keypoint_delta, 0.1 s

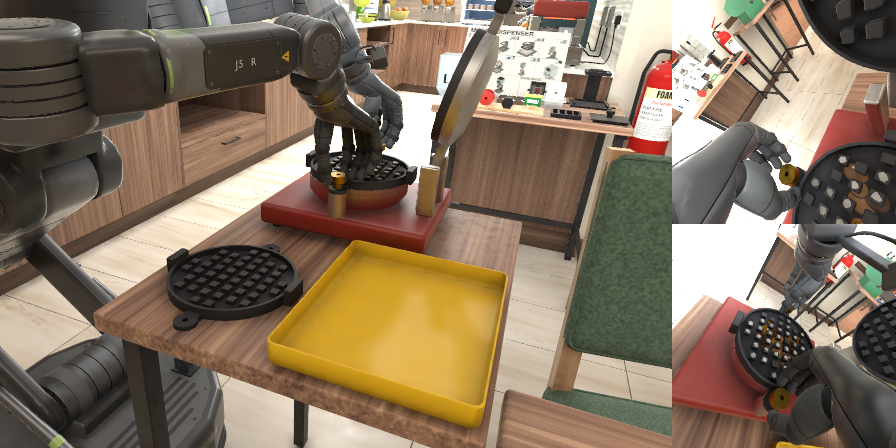R 14 251 734, -1 100 1, 61 0 79, 31, tips 16 24 124, 21 70 126, 4 70 125, -12 70 122, -28 72 109. L 94 251 926, 0 100 1, -82 0 -57, 31, tips 15 -23 124, 21 -70 125, 4 -70 125, -12 -70 122, -28 -72 109. Base. Camera 1116, 2 42 91, 100 -5 0

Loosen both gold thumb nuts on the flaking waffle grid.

R500499500492500517510500484t500501500i500500500m500500500r500499500l500500500 L500499501498501517504501481t500500499i500500500m500500500r500500500l500500500 B500500500
